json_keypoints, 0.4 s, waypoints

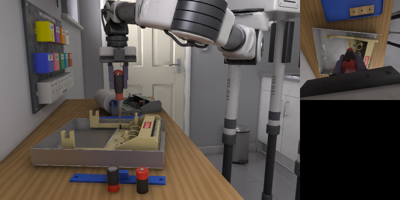R 587 -184 178, -1 0 -100, -97 23 1, 31. Base. Camera 861 565 278, -45 -87 -19, -89 46 -1
{"arm": {"points": [588.2, -183.8, 298.3, 612.0, -190.0, 178.2, 562.8, -178.5, 178.5]}, "base": [0.0, 0.0, 0.000]}

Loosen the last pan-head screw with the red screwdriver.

{"arm": {"points": [589.2, -185.6, 297.3, 596.2, -204.2, 177.2, 580.4, -166.6, 177.4]}}
